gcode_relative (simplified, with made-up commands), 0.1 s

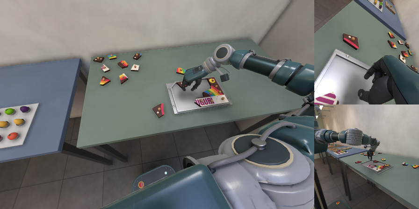R 430 -339 68, -1 1 -100, 37 93 1, 15, tips 15 26 125, 15 68 125, 6 44 73, -10 41 64, -22 40 58. Base. Head -22 58. Camera 115 -32 571, 49 -19 -85, -38 -93 0

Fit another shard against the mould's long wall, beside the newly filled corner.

G91 G1 X-4.8 Y27.5 Z-0.4 A-0.1 B0.0 C1.1 S14.5
M100 (ring) 0.0 -0.6 1.7
